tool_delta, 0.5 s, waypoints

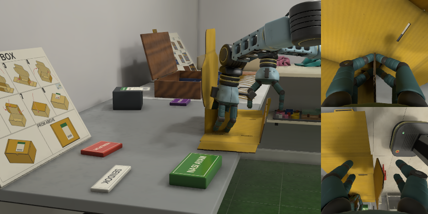R 370 296 1535, -10 95 -30, 96 1 -28, 92, tips 18 -54 131, 19 54 131, -19 54 131, -19 -54 131. L 181 322 1303, -16 99 -2, 16 1 -99, 0, tips 18 7 127, 19 -6 127, -19 -5 127, -19 9 127. Base. Camera 1139, 0 19 98, 100 1 0

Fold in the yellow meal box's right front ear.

R511471498498500498501t500500500i500500500m500501500r500500500 L503501516500500500500t501492497i500514493m500514493r500487493 B500500500
